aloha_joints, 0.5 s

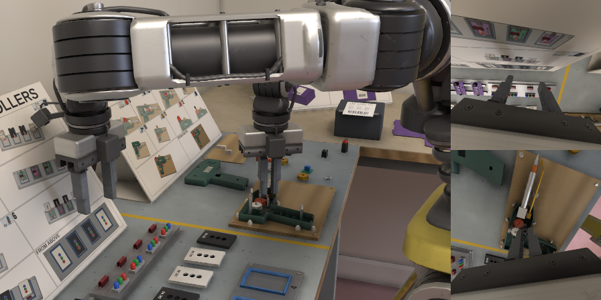R joints 84 15 -110 111 -103 72 -38, 320 -9 52, 0 0 -100, -68 -73 0, 11. L joints 91 51 -106 92 90 -75 47, 475 278 100, 0 0 -100, 11 -99 0, 52. Torso joints 414. Base. Camera -163 810 495, 54 -76 -36, -82 -58 -1
[1.591, 0.897, -1.858, 1.604, 1.577, -1.301, 0.812, 0.48, 1.473, 0.268, -1.915, 1.934, -1.802, 1.259, -0.670, 0.10, 0.414, 0.000, 0.000, 0.000]

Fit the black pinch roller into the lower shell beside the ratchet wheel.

[1.591, 0.897, -1.858, 1.604, 1.576, -1.301, 0.812, 0.48, 1.444, 0.254, -1.936, 1.902, -1.825, 1.245, -0.675, 0.06, 0.414, 0.000, 0.000, 0.000]
